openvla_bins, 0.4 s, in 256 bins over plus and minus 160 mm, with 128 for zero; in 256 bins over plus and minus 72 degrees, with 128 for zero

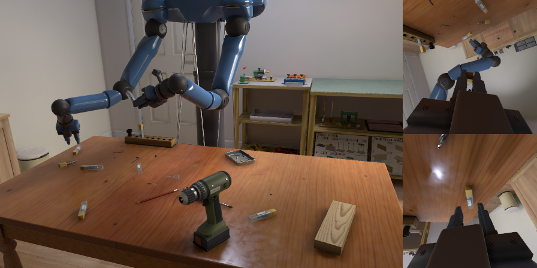R -623 32 1647, -3 66 75, -99 9 -12, 34. L -263 -125 1413, -77 30 56, -62 -21 -75, 16. Base. Camera 1367, -3 -95 -32

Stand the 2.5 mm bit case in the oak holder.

127 136 132 127 131 130 92 128 128 128 128 128 128 0 128 128 128
